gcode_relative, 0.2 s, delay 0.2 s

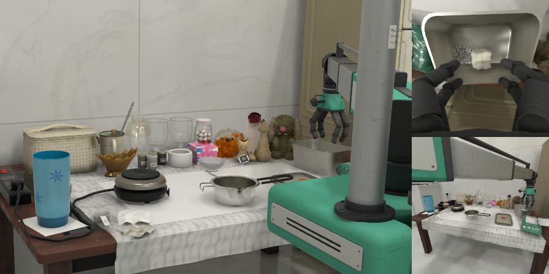R 921 -551 112, 0 0 -100, 99 16 0, 66, tips 18 -41 147, 18 41 147, -18 41 147, -18 -41 147. Camera -729 813 552, 86 -47 -21, -47 -88 3

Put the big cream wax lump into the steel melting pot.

G91 G1 X-0.2 Y0.6 Z-20.2 A0.0 B0.0 C0.0 S66.5
